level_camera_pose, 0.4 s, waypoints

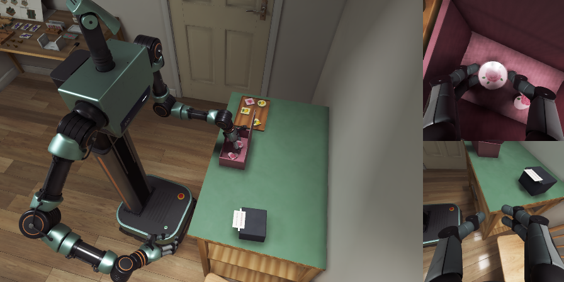R -195 1152 388, 57 54 62, 81 -25 -53, 28, tips 0 -23 145, 12 22 146, -12 22 146. L 111 1238 921, 34 94 5, 10 2 -99, 50, tips 0 34 145, 12 -33 146, -12 -33 146. Base. Camera 1261, -2 79 61, 100 3 0
R451788347557554562581475447028t500500500i500500500m500500500 L528810480534594505510502401050t500500500i500500500m500500500 B500500500

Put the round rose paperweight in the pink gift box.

L527807481534594505510502401054t500502500i500499500m500496500
